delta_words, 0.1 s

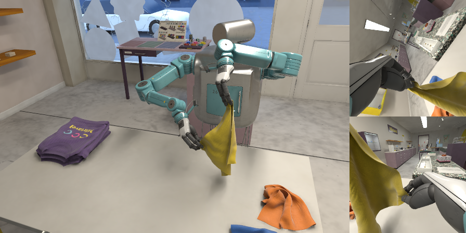R 83 626 876, 64 69 -34, -37 -11 -92, 0, tips 18 46 122, 25 55 124, 5 49 122. L 180 408 845, 24 89 -38, 36 29 89, 0, tips 15 -42 125, 21 -49 125, 4 -46 125. Base. Camera 1618, -2 48 88, 100 4 0

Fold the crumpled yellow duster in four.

R left 21 up 11 away 2 cw 1 tipleft 6t501525486i494481491m500495497 L right 3 down 5 near 7 tipaway 1 cw 1 tipleft 6t505465481i497524487m501512493
